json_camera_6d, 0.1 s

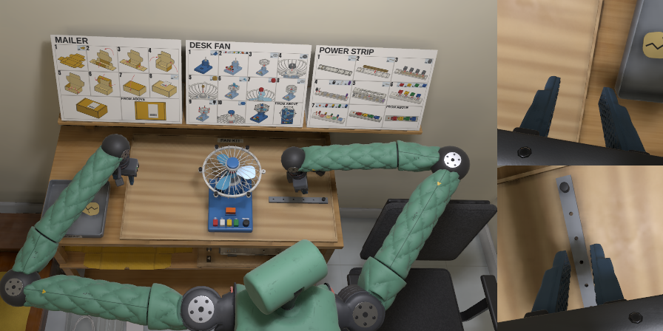R 209 84 1889, 26 50 82, 2 85 -53, 21. L -438 53 1778, -7 53 85, -99 -11 -2, 40. Camera 1762, 7 -53 -85
{"right": {"position": [0.209, 0.084, 1.889], "rotation": [0.964, -0.159, -0.213, 0.024, 0.850, -0.526], "gripper": 0.021}, "left": {"position": [-0.438, 0.053, 1.778], "rotation": [-0.082, 0.843, -0.532, -0.994, -0.109, -0.019], "gripper": 0.040}}

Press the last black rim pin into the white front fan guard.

{"right": {"position": [0.252, 0.094, 1.919], "rotation": [0.963, -0.162, -0.217, 0.024, 0.849, -0.528], "gripper": 0.021}, "left": {"position": [-0.438, 0.053, 1.778], "rotation": [-0.082, 0.843, -0.532, -0.994, -0.109, -0.020], "gripper": 0.040}}
